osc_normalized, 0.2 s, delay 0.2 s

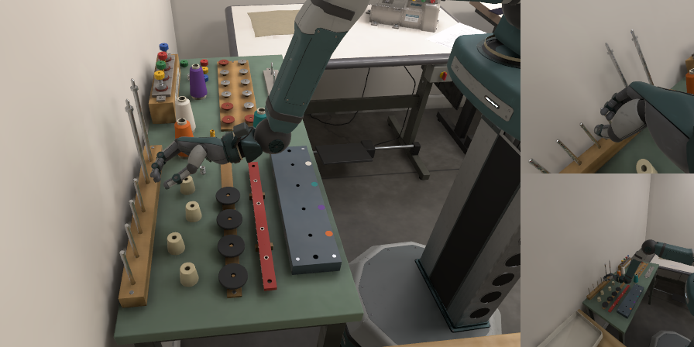R 772 62 961, 72 61 -32, 66 -75 4, 21, tips 15 29 125, 21 65 125, 4 65 125. Base. Camera 669 683 1513, -11 -74 -67, -99 14 0

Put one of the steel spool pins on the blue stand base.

[0.035, -0.025, -0.024, 0.033, -0.020, -0.023, 0.57, 0.000, 0.000, 0.000, 0.000, 0.000, 0.000, 0.000, 0.000, 0.000, 0.000, 0.000, 0.000]
